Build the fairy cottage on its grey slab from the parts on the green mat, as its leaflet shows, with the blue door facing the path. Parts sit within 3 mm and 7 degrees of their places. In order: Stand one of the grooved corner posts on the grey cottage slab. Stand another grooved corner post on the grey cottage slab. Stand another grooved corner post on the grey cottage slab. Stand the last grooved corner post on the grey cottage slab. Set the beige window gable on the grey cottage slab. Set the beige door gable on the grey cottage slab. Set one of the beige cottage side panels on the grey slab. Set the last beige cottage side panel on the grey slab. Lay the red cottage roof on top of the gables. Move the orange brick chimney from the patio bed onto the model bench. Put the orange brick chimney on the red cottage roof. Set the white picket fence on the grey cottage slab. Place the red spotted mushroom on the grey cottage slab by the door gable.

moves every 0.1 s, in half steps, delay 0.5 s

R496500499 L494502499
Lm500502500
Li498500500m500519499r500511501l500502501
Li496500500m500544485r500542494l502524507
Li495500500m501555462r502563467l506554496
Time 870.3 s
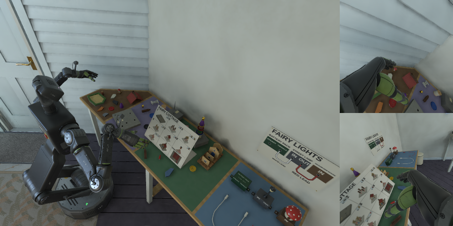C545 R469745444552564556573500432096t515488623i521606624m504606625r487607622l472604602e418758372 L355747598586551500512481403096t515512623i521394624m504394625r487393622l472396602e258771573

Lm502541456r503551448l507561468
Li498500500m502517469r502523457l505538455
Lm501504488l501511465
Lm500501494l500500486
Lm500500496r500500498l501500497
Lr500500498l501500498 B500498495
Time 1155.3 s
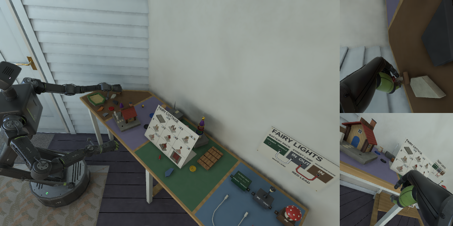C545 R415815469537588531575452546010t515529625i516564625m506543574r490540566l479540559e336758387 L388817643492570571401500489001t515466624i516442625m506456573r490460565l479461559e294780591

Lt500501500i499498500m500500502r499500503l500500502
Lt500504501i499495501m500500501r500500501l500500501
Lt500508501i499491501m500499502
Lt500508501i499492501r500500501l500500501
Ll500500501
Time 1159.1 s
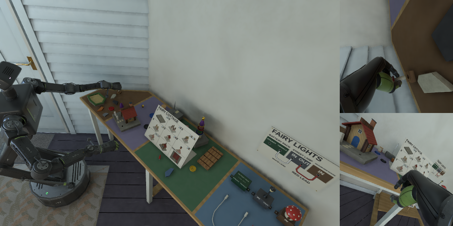C545 R415815469537588531575452546010t515529625i516564625m506543574r490540566l479540559e336758387 L388811643493570572400500490000t515465624i516442625m507456566r490459559l479459553e293779593

L473474379497524504500
L471478379497526504500
L473482377497526504500
L478486376497528504500
L484490376499530504500
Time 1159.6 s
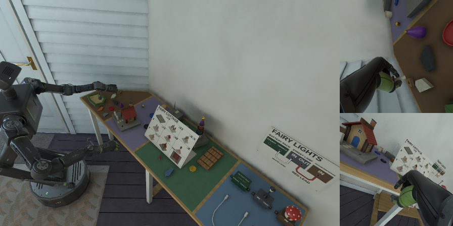C545 R415815469537588531575452546010t515529625i516564625m506543574r490540566l479540559e336758387 L384802619503570571400498505000t515464624i516442625m507456566r490459558l479459553e287784594

L494496376499532504500
L506502378497530504500
L521510382498530502500
L535516386500530500500
L550522394500530500500
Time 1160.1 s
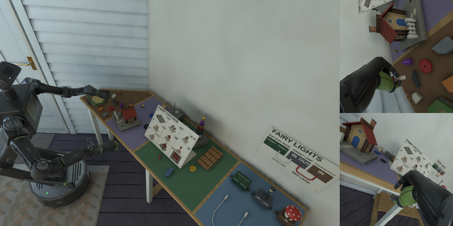C545 R415815469537588531575452546010t515529625i516564625m506543574r490540566l479540559e336758387 L379796587518571567405496530000t515464624i516442625m507456566r490459558l479459553e284788591

L563528400498528500500
L574532410498526500500
L579536416498524500500
L577534428498520498500
L571530440498516498500
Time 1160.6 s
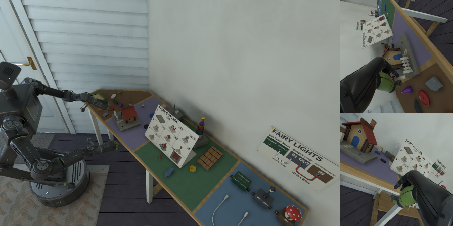C545 R415815469537588531575452546010t515529625i516564625m506543574r490540566l479540559e336758387 L385798554535572560417494556000t515464624i516442625m507456566r490459558l479459553e292791581

L552522459500512498500
L534516475500508498500
L516510490
Lt502495498m500499499r499499500
hold
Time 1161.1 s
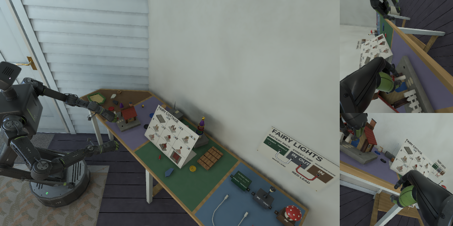C545 R415815469537588531575452546010t515529625i516564625m506543574r490540566l479540559e336758387 L406806531547572551430494572000t515464624i516442625m507456566r490459558l479459553e305787565

hold
hold
hold
hold
L500504502502500498500
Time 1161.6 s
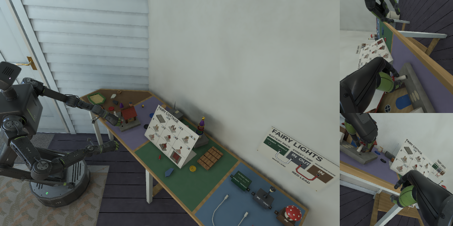C545 R415815469537588531575452546010t515529625i516564625m506543574r490540566l479540559e336758387 L413809526549572549434495575001t516464624i516442625m507456565r490458558l478459553e310784559

L502508502505500495500
L504512501509500491500
L504514501514502490500
L504512501511502492500
L502510502507500493500
L500506502505500497500
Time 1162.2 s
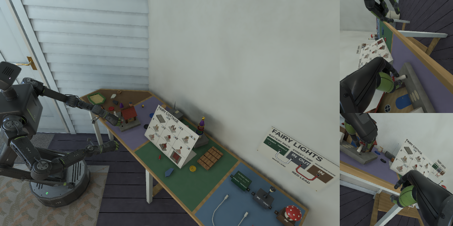C545 R415815469537588531575452546010t515529625i516564625m506543574r490540566l479540559e336758387 L413809526550571550434494575001t517464624i516442625m507455565r490458558l478459553e310784559

Lt500495499i501506498
hold
hold
hold
hold
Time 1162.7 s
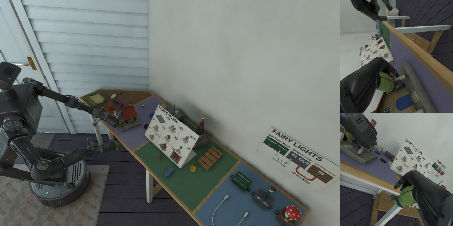C545 R415815469537588531575452546010t515529625i516564625m506543574r490540566l479540559e336758387 L415812526555563555434493575001t517464624i516442625m507455565r490458558l478459553e309786558

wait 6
L496502501502500498500
hold
L500502502
L502502502
L504504503
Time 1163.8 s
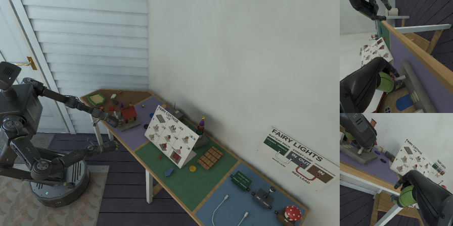C545 R415815469537588531575452546010t515529625i516564625m506543574r490540566l479540559e336758387 L415812526555562555434492575001t516465624i516442625m507455565r490458558l478459553e309786558

hold
L502502502
L502502502
L504504503
L502504502
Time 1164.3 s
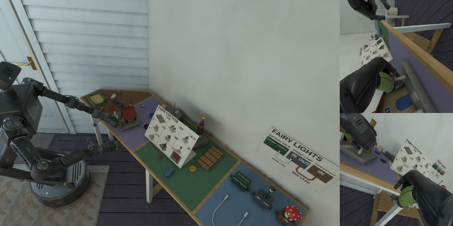C545 R415815469537588531575452546010t515529625i516564625m506543574r490540566l479540559e336758387 L415812527555561556434492575001t516465624i516442625m507455565r490458558l478459553e309786557

L498504502500500498500
L496504501
L496504501500500498500
L496506501503500496500
L494510501503500494500
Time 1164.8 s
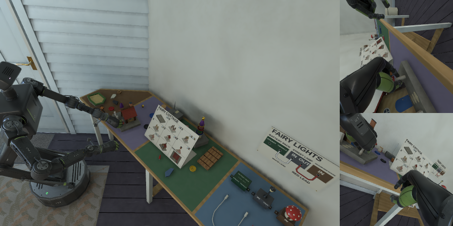C545 R415815469537588531575452546010t515529625i516564625m506543574r490540566l479540559e336758387 L416813527556561556434492575001t516465624i516442625m507455565r490458558l478459553e310785557

L494510499501500494500
L496508499501500492500t499498499i500501500
L496508501503500492500t498499501i499499502m499501509r500502508l501502506
L496508501503500494500
Li500501501l500501505
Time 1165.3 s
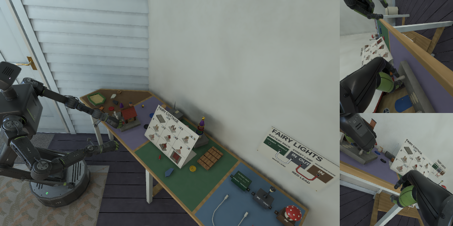C545 R415815469537588531575452546010t515529625i516564625m506543574r490540566l479540559e336758387 L416814527557559557434492575000t516462624i517445624m507455565r490458558l478459553e309786557

Lt500497500
Lt501497499i501504499r500500499l500499500
L499500504495500503500i501504498m500500497r500500497l501499498
L501500506489500506500t501496499i501506498
L501500508484500510500m500500497r500500497l501500497
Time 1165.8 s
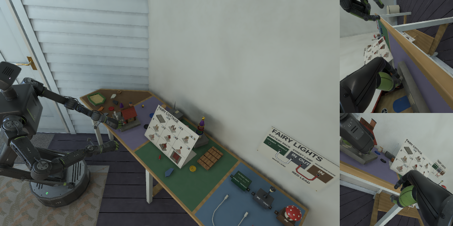C545 R415815469537588531575452546010t515529625i516564625m506543574r490540566l479540559e336758387 L415816527560555558434495574000t515460624i516445626m506457573r490460565l479461559e307789557

L501500508482500512500m500500497
L501504506489500508500r500499498l500500498
L501508506495500503500
L498500502500500500500r500499498l500499499
L499500504t501495498i501506498m500500499l500499499
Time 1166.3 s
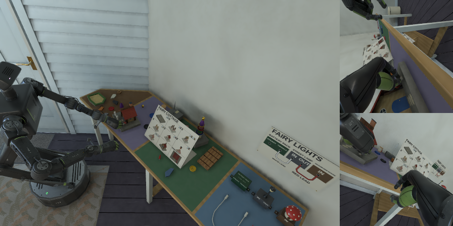C545 R415815469537588531575452546010t515529625i516564625m506543574r490540566l479540559e336758387 L416816527559560555434496575000t515459624i517447625m506456571r490460564l479460558e307788557

Lm500500498
Lr500499499
Ll501500499
hold
hold
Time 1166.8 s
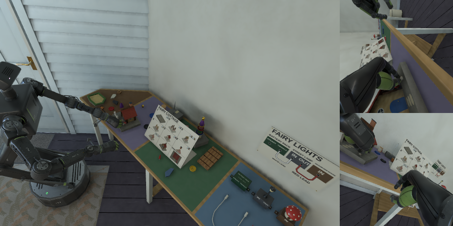C545 R415815469537588531575452546010t515529625i516564625m506543574r490540566l479540559e336758387 L416815527556566551434498575000t515459624i517447625m506456569r490459561l478460555e308787558

L499502504t500497499i500504499m500500501r500500501l500500501
Lt500501500i499500500m500500504r500500502l501501502
Lt500503500i499497500m500500506l501502503
Lt500503500i499496500m500500506r500500502l500502503
Lt500503500r500500502l500501503
L498500502498500500500t500505501i499494500r500500502
L498500502t500506500i499492499r500500502
Ll500499501
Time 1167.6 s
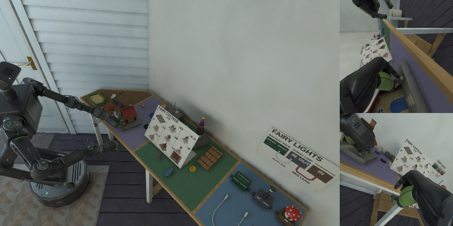C545 R415815469537588531575452546010t515529625i516564625m506543574r490540566l479540559e336758387 L416815527556566551434498575000t515460624i516447626m506456569r490458561l479460555e308787558

L498498500i499497500r500501501
L498498500t500505500i499496501r500501501
L496498499500500500500t501505501r500501501
L496496499t500505500i500497500
L491490495t500504500i500496500r500500501
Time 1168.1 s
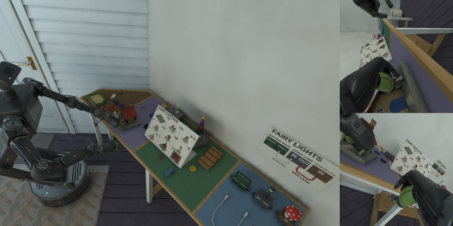C545 R415815469537588531575452546010t515529625i516564625m506543574r490540566l479540559e336758387 L416816528556566550434499575004t515466624i516439625m506456574r490459564l479462559e308787559

L483482489i500497500
L478478485t500502500i500497500
L476474482
L480478485
L485486490
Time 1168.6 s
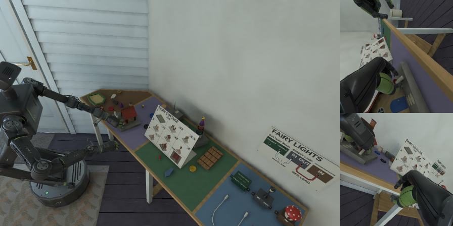C545 R415815469537588531575452546010t515529625i516564625m506543574r490540566l479540559e336758387 L416815527555566550434498575012t515473624i515434625m506456574r490460565l479461559e308786559

L492494497
hold
hold
hold
hold
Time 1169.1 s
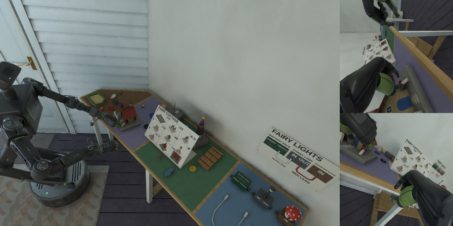C545 R415815469537588531575452546010t515529625i516564625m506543574r490540566l479540559e336758387 L411809523556566550434499575016t515475624i515431625m506456574r490460566l479461559e307787559

L501504504500498500500
L509508509498498502500
L518512517495498503500
L523518524493496505500t500498500i500501500
L525520526493496505500t500499500
L523520524493496503500t501500500
L517518519496498501500t500501500
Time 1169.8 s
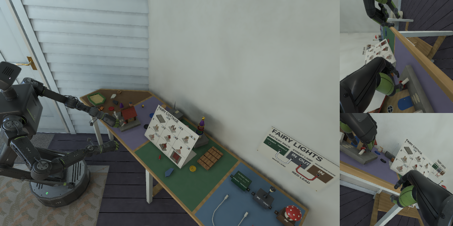C545 R415815469537588531575452546010t515529625i516564625m506543574r490540566l479540559e336758387 L411808523555566551434498575016t515475624i515431625m506456574r490460566l479461559e307787559

L512518514498500502500
L508512511
L503508507
hold
hold
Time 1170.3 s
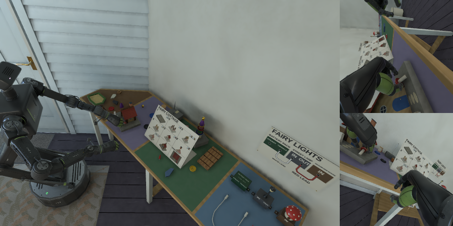C545 R415815469537588531575452546010t515529625i516564625m506543574r490540566l479540559e336758387 L417813528551571549431499572015t515474624i515432625m506456574r490460566l479461559e310784558

Lt500495500i500504500
hold
Li500505500
Lt500496500i500505500
Lt500496500i500505500
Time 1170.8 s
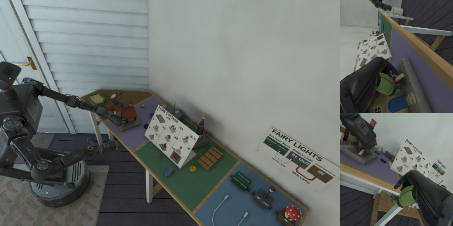C545 R415815469537588531575452546010t515529625i516564625m506543574r490540566l479540559e336758387 L419816531550572548431499572016t515475624i515432625m506456574r490460566l479461559e311783557

Lt500496500i500504500
Lt500498499i500503499
Lt500494498i501507498m500500497r500500497l500500498
Lt500499500i500502500m501500500r499500500l501500500
Lt500495499i501505499m500500498r500500498l500500499
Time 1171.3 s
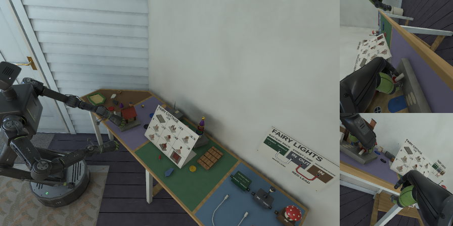C545 R415815469537588531575452546010t515529625i516564625m506543574r490540566l479540559e336758387 L419816530550572548431499572007t515469624i516438626m506456574r490460566l479461559e311783557

Lm500500497r500500497l500500497
Lt501494498i501506498r500500497l500500497
Lm500500497r500500497
Lm500500497r500500497l501499498
L498500500505500495500m500500497l501499498
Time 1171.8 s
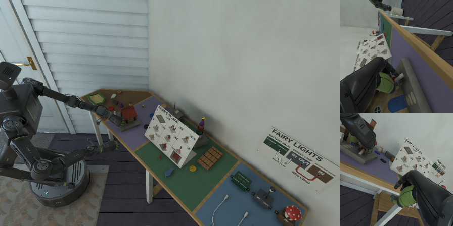C545 R415815469537588531575452546010t515529625i516564625m506543574r490540566l479540559e336758387 L419816531550572548431499572002t515466624i516442625m507456573r490460565l479461559e311783557

L496500497509500491500
L494500497512500488500t500495499m500500498r500499499l500499498
L494500497512500486500
L494502499514500484500
L494502497517500482500r500499499
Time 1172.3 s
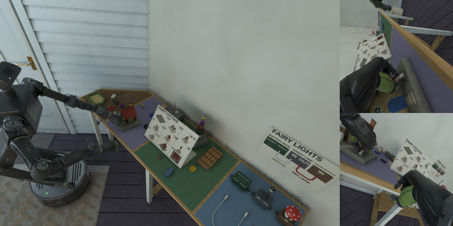C545 R415815469537588531575452546010t515529625i516564625m506543574r490540566l479540559e336758387 L419816531550571549431499572001t515465624i516442625m506456568r490460560l479460555e311783557

L494502497519500483500
L494502497517500482500
L494502499514500484500
L494502499510500487500
L496502499507500493500
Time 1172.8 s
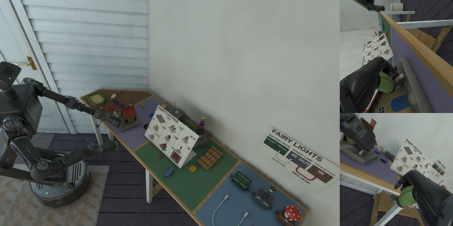C545 R415815469537588531575452546010t515529625i516564625m506543574r490540566l479540559e336758387 L419815530559558556431499572001t515465624i516443625m507456566r490459559l479459553e308787556

L496502499505500497500
hold
hold
hold
hold
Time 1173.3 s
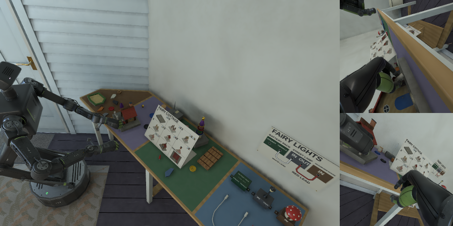C545 R415815469537588531575452546010t515529625i516564625m506543574r490540566l479540559e336758387 L418815529565542563431499572001t515465624i516442625m507456566r490458558l479459552e305791555

hold
L498502500505500495500
L496502499507500491500
L494504499512500488500t502495499
L494504499514500486500
L494506497514500484500
L494506497514500484500
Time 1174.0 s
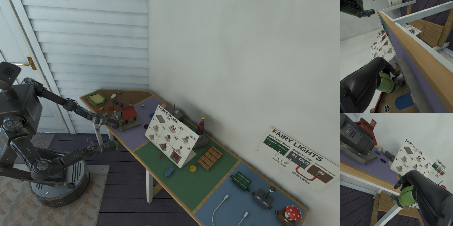C545 R415815469537588531575452546010t515529625i516564625m506543574r490540566l479540559e336758387 L418815529566540564431499572001t515465624i516442625m507456566r490458558l479459552e304792554

L494506499512500486500e497504495
L494506499510500487500
L496502499509500491500t500496499e505496505
L496502497507500493500
Lt498500501i499499502m500500509r500502508l500502507
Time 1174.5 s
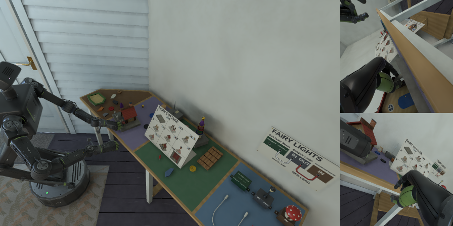C545 R415815469537588531575452546010t515529625i516564625m506543574r490540566l479540559e336758387 L418815529570524567431499572001t516465624i516442625m507456566r490458558l479459552e302794552

Lt499499501
Li500501501
Lt500497501i501504500
Lt500499500i500503500
R497500504501502504500 Lt501496498i501505498m500500499r500500499l500500499
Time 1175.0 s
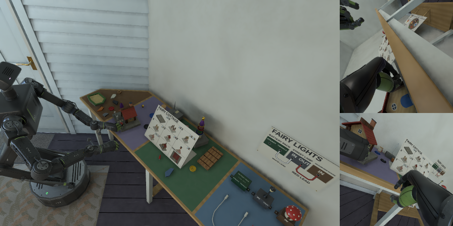C545 R415815469537588531575452546010t515529625i516564625m506543574r490540566l479540559e336758387 L417815528572512569431499572000t516461623i517447624m507456566r490458558l479459553e302795552

R497502506501506508500 Lt501493497i501507497m500500497r500500497l501500497
R495502509502512516500
R492504511504520525500 Li500503498m500500497r500500497
R494504515507526533500 Li500502499m500500497r500500497l500500498
R491506519506530541500
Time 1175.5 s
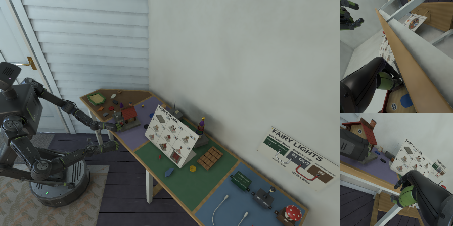C545 R415815469536588531575453546010t515529625i516564625m506543574r490540566l479540559e336758387 L417815528572512569431499572000t515462625i516446626m507456574r490460566l478461559e302795551

R491506521506530545500 Lm500500497r500500497l500500498
R491506521508532546500
R491506519508532544500 Lm500500497r500499498l500499498
R489508517508532544500e525480538
R489508517508532546500e523482538
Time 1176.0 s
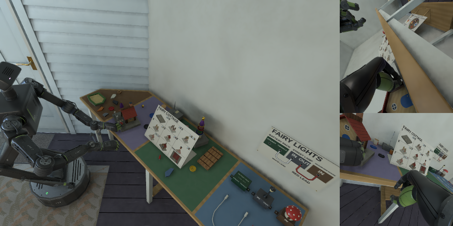C545 R414816471521593530591470530010t515529625i516564625m506543574r490540566l479540559e340753390 L417815528572512569431499572000t515463625i517450625m507456570r490460562l479461556e302795551

R491508519508532546500e521494539 Lm500500499r499499499l500499500
R489510519508532546500e519500539
R489508519508532544500
R489508517508532544500
R489508519508532544500
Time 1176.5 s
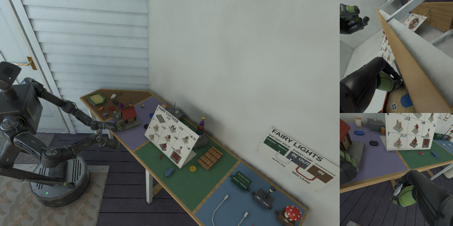C545 R410818476491593535600509500010t515529625i516564625m506543574r490540566l479540559e347746400 L417815528572512569431499572000t515463625i517450625m507456566r491459559l479460553e302794551

R487512518508532544500
R487512518510532546500
R488510516510532546500
R488512514508532544500 Lt503491497i500501499r500499500
R488512514506532543500
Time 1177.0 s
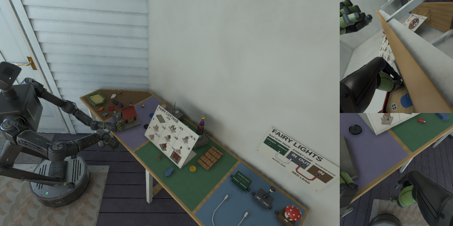C545 R408820481467581548583550474010t515529625i516564625m506543574r490540566l479540559e352746410 L417815528572512569431499572000t515463625i517450625m507456565r490459558l478459553e302795552

R486512516508532544500
R486510516508530540500
R488510512507526535500
R491508509504518527500
R493506507501512518500
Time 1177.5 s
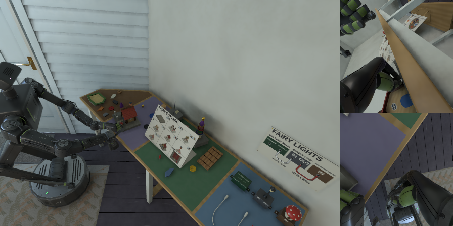C545 R404822486454559566545580459010t515529625i516564625m506543574r490540566l479540559e354752420 L417815528572512569431499572000t515463625i517450625m507456565r490458558l478459553e302795552

R495502505501506508500
R496502501502502502500
hold
hold
hold
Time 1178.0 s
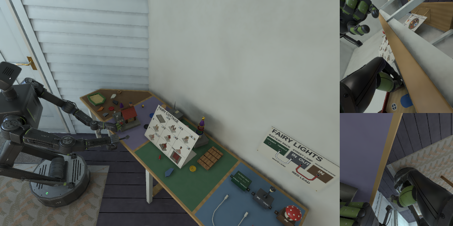C545 R402823490455541580507590458010t515529625i516564625m506543574r490540566l479540559e354758431 L417815528572512569431499572000t515463624i517450625m507456565r490458558l478459553e302795552

Lt501494499
L496502501t500499500i500500501
L494502501t500501500i500498501
Lt500503500i499497501
L496500499
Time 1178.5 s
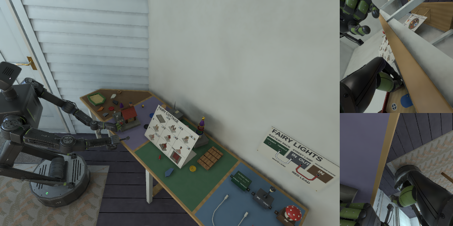C545 R402823490456539581504591459010t515529625i516564625m506543574r490540566l479540559e354759432 L417815528572512569431499572000t515463624i517450625m507456565r490458558l478459553e302795552

L496500499t500501500i499495500m500500502r500500502l500500501
Lt500496500i499497500m500501505r500502503l500500502
Li500497500m500500506r500502504l501502505
L498500502i500497500m500500505r500502503l501502503
Lt500497499i499496499r500500502l501501503
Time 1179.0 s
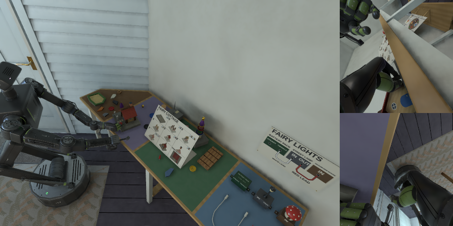C545 R402824490456539581504591459010t515529625i516564625m506543574r490540566l479540559e354759432 L416815528572512569431499572000t515465625i516447626m507456565r490458558l478459553e301795552

Li499496499r500500502
Ll500500501
Li500499500m500500501r500500502l500500501
hold
Lt500498499i500502499
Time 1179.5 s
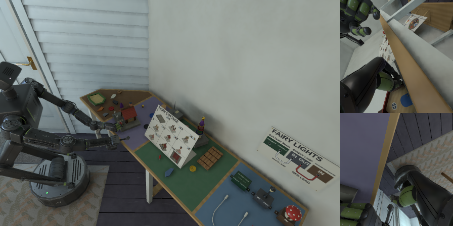C545 R402823490456539581504591459010t515529625i516564625m506543574r490540566l479540559e354759432 L416815528572512569431499572000t515464625i517447626m507456572r490460563l479461557e301795552

Lt501494498i501505498m500500498r500499498l500500498
Lt500499500i500501500m500500501r500500501l500500501
L498498502498500502500t500496499i500504499m500500499r500500499l500500499
L498496502495500503500m500500497r500500497l501500498
L500494502493500505500i501504499r500500497
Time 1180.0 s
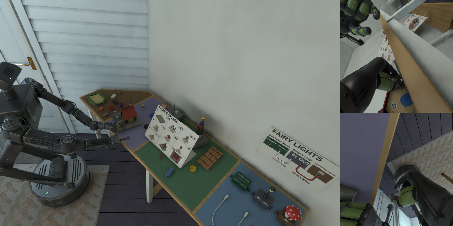C545 R402824490456539581504591459010t515529625i516564625m506543574r490540566l479540559e354759432 L416815528572512569431499572000t515461624i516444625m507456573r490460565l479461559e301795552

L500494502491500505500m500500497r500500497l501499498
L500494502491500507500m500500497r500500497l500500498
L500494502491500509500m500500497l500500498
L502492502491500509500m500500497r500499498l500500498
L502494502493500509500l500499498
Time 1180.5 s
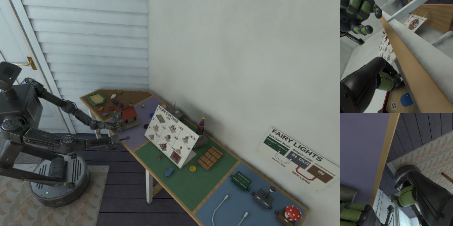C545 R402824490456539581504591459010t515529625i516564625m506543574r490540566l479540559e354759432 L416815528571515568431499572000t515459623i516447624m507456571r490460563l479461557e301795552

L502494502493500509500r500499499
L501494504491500509500r500499499
L501496504493500507500
L501498504495500505500
L501498504
